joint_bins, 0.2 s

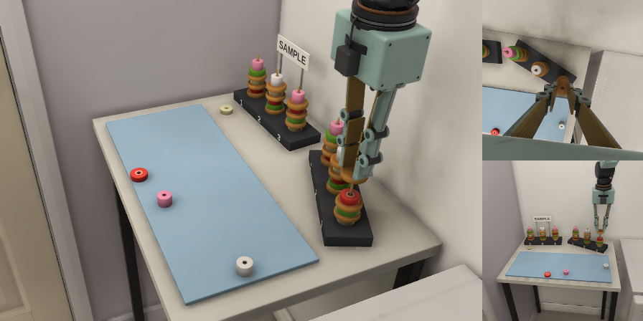R joints 75 47 89 0 44 15, 251 -839 159, 0 0 -100, -100 0 0, 27. Torso joints 222. Camera -300 -356 659, 73 -36 -58, -42 -91 2

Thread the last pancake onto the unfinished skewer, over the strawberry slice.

128 134 129 128 122 128 40 128
